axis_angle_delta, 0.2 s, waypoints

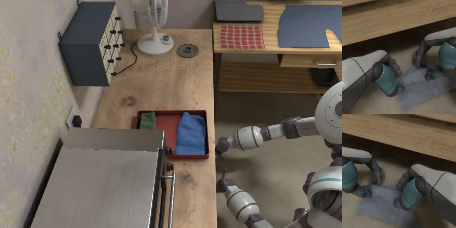R 810 -122 37, -24 28 -93, 90 42 -11, 37, tips 21 29 153, 30 87 155, 6 87 155. L 762 -34 34, 7 -36 -93, -89 -45 11, 37, tips 21 -29 153, 30 -86 155, 6 -86 154. Base. Camera 408 912 1855, 37 -57 -74, -86 -50 -4

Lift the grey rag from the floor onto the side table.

right position: 0.1 0.0 -0.8; rotation: -0.59 -0.51 -0.63 0.8; gripper: 3.7; thumb: 0.0 0.0 0.0; index: 0.0 -0.1 0.0; middle: 0.0 0.0 0.0
left position: 0.1 0.1 -0.8; rotation: -0.05 -0.07 1.00 0.3; thumb: 0.0 0.0 0.0; index: 0.0 0.0 0.0; middle: 0.0 0.0 0.0
base: 0.0 0.0 0.0
